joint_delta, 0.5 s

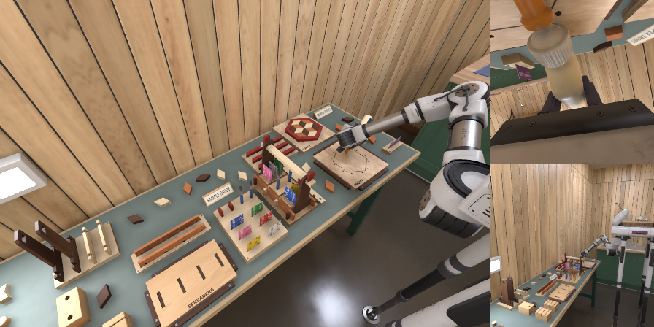R joints 69 110 -123 118 -141 94 -43, 680 -351 102, 23 -89 -40, 97 23 3, 37. Torso joints 675. Base. Camera 258 570 809, 58 -37 -72, -57 -82 -4

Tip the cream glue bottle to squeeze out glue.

R485494499465503486485494 B500500500
